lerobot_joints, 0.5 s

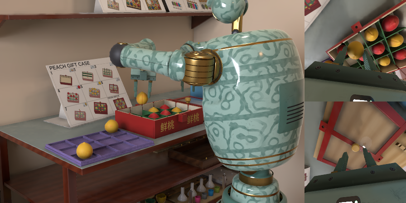R joints 112 41 -109 68 -108 96 -139, 626 -332 98, 0 0 -100, -71 -70 0, 46. L joints 108 18 -93 85 123 -105 56, 565 58 135, 9 0 -100, -69 -72 -6, 49. Torso joints 225. Base. Camera -762 1310 523, 69 -69 -22, -70 -71 0
{"right_j1.pos": 111.6, "right_j2.pos": 40.9, "right_j3.pos": -109.0, "right_j4.pos": 67.6, "right_j5.pos": -107.9, "right_j6.pos": 95.9, "right_j7.pos": -138.7, "right_grip.pos": 42, "left_j1.pos": 108.2, "left_j2.pos": 18.0, "left_j3.pos": -93.3, "left_j4.pos": 85.1, "left_j5.pos": 123.4, "left_j6.pos": -105.2, "left_j7.pos": 56.4, "left_grip.pos": 44, "t1.pos": 225.0, "forward.pos": 0.0, "left.pos": 0.0, "turn_left.pos": 0.0}

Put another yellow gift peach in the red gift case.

{"right_j1.pos": 111.6, "right_j2.pos": 40.9, "right_j3.pos": -109.0, "right_j4.pos": 67.6, "right_j5.pos": -107.9, "right_j6.pos": 95.9, "right_j7.pos": -138.7, "right_grip.pos": 42, "left_j1.pos": 105.6, "left_j2.pos": 18.6, "left_j3.pos": -93.7, "left_j4.pos": 86.1, "left_j5.pos": 119.9, "left_j6.pos": -103.1, "left_j7.pos": 55.9, "left_grip.pos": 42, "t1.pos": 225.0, "forward.pos": -0.1, "left.pos": 0.0, "turn_left.pos": 0.0}
